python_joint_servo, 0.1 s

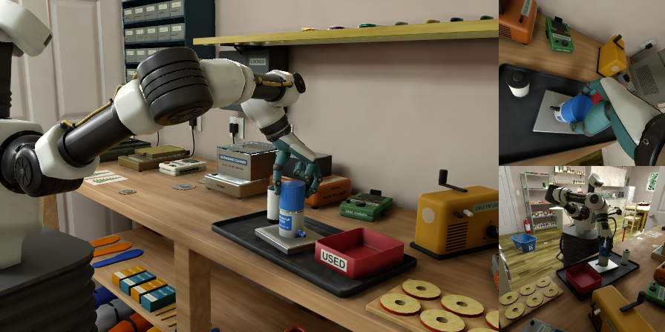R joints 4 119 93 -86 64 -128, 458 -477 1030, -8 7 -99, 73 -67 -11, 51, tips 15 12 125, 24 78 126, 6 78 126, -10 43 56, -22 42 51. Torso joints 233. Base. Camera -410 -965 1307, 80 56 -22, 58 -82 1
arm.servo_j([0.075, 2.079, 1.627, -1.493, 1.123, -2.232])
arm.gripper.move(0.051)
arm.move_thumb(0.015, 0.012, 0.125)
arm.move_index(0.024, 0.078, 0.126)
arm.move_middle(0.006, 0.078, 0.126)
arm.move_ring(-0.010, 0.043, 0.056)
arm.move_little(-0.022, 0.042, 0.051)
torso.move(0.233)
base.move(0.000, 0.000, 0.000)

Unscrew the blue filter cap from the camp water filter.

arm.servo_j([0.182, 1.924, 1.606, -1.471, 1.119, -2.631])
arm.gripper.move(0.036)
arm.move_thumb(0.014, 0.027, 0.123)
arm.move_index(0.023, 0.070, 0.125)
arm.move_middle(0.006, 0.070, 0.124)
